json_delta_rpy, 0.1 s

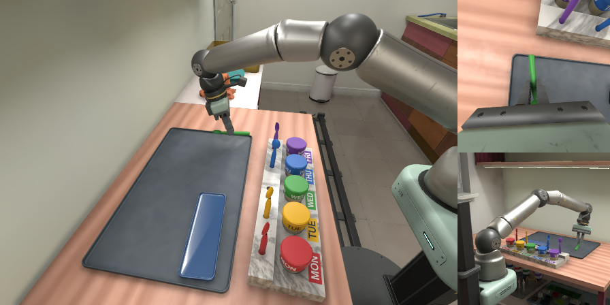R 625 -194 64, -34 4 -94, -15 98 9, 11. Base. Camera 549 442 491, 10 -77 -63, -99 -13 1

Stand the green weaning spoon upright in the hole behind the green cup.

{"arm": {"position": {"x": -2.7, "y": 8.0, "z": 5.5}, "rotation": {"roll": 2.9, "pitch": -1.0, "yaw": 2.9}, "grip": 0.08}}
